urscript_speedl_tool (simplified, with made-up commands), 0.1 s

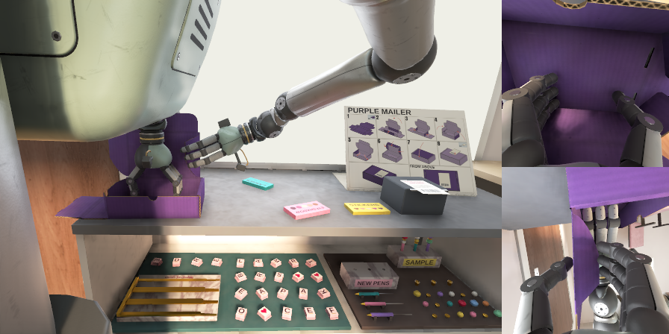R -158 179 723, -92 38 -10, 9 -5 -99, 37, tips 0 -28 144, 23 26 146, 0 26 146, -23 29 147. L -247 288 678, 2 100 -3, -100 1 -9, 84, tips 0 52 145, 23 -49 146, 0 -50 147, -23 -50 146. Base. Camera 1029, 1 28 96, 100 -4 0

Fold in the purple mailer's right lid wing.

right: speedl(in_tool([0.000, 0.000, 0.000, 0.00, 0.00, 0.00]), a=5)
right: rq_move(182)
right: set_thumb([0.000, 0.000, 0.000])
right: set_index([0.000, 0.000, 0.000])
right: set_middle([0.000, -0.005, 0.010])
right: set_ring([0.000, 0.000, 0.000])
left: speedl(in_tool([0.000, 0.000, 0.000, 0.00, 0.00, 0.00]), a=5)
left: rq_move(85)
left: set_thumb([0.000, 0.000, 0.000])
left: set_index([0.000, 0.000, 0.000])
left: set_middle([0.000, 0.000, 0.000])
left: set_ring([0.000, 0.000, 0.000])
set_base([0.000, 0.000, 0.00])
